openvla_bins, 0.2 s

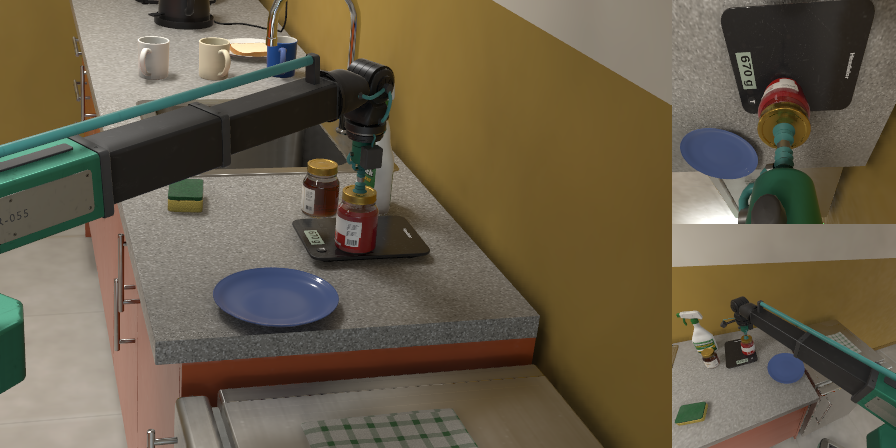R 41 -57 1922, -7 91 40, 90 -12 43, 0. Camera 831, 7 -92 -40

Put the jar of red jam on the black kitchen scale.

128 128 128 128 128 128 0
